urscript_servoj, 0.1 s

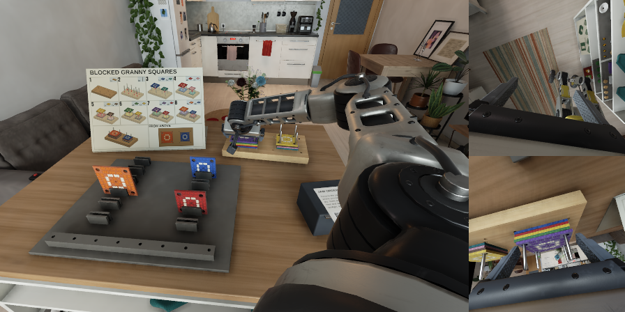R joints 93 77 -113 80 -134 57 87, 478 -648 65, 34 -61 -71, 89 46 3, 110. L joints 115 83 -85 127 -68 112 -132, 290 330 241, 0 0 -100, 0 -100 0, 110. Torso joints 406. Base. Head -53 34. Camera 93 -71 448, 49 -66 -56, -80 -60 0
servoj([1.6268, 1.3477, -1.9703, 1.3931, -2.3312, 0.9989, 1.5204]) # right
rq_move(0) # right
servoj([2.0107, 1.4482, -1.4795, 2.2156, -1.1920, 1.9503, -2.2973]) # left
rq_move(0) # left
set_torso([0.406])
set_base([0.000, 0.000, 0.0000])
set_head([-0.9318, 0.5957])

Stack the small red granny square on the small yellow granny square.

servoj([1.6497, 1.3631, -1.9533, 1.4136, -2.3251, 1.0296, 1.4935]) # right
servoj([2.0108, 1.4494, -1.4793, 2.2162, -1.1919, 1.9504, -2.2978]) # left
set_base([0.000, 0.000, -0.0003])
set_head([-0.9297, 0.5955])
